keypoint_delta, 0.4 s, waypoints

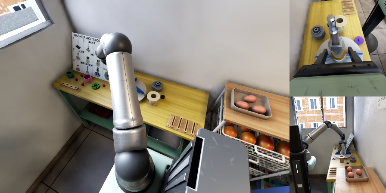R -108 587 620, 64 71 -29, -40 -1 -91, 68. Camera 712, 0 77 63, 100 0 0

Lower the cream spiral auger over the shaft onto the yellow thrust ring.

R521409490474525511475524510
